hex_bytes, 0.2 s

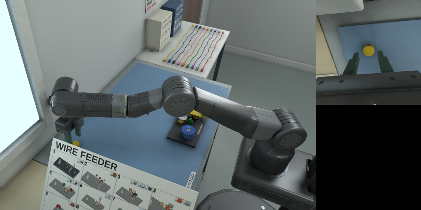R -266 780 710, 0 100 0, 39 0 92, 42. Base. Camera 1688, 4 64 77, 100 -7 0

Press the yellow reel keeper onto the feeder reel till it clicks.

8008088358008008009F8800800800
